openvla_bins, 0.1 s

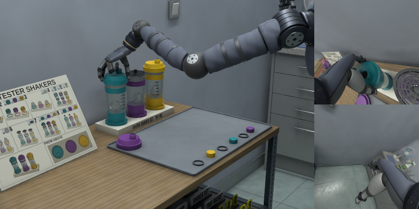R 573 -417 2184, 0 95 31, -22 -31 93, 96, tips 15 -12 123, 21 106 124, 4 106 125, -13 107 122, -28 104 102. L -165 -108 1980, 0 95 32, 100 -2 7, 87, tips 16 3 125, 24 -98 125, 6 -100 125, -10 -40 59, -21 -40 54. Base. Camera 738, 0 -95 -31

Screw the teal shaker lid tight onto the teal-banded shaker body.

128 128 128 128 128 128 255 128 128 128 128 128 128 128 128 128 128 128 128 128 128 128 127 129 128 128 163 139 192 128 128 128 128 128 128 128 128 128 128 128 128 128 127 127 128 128 128
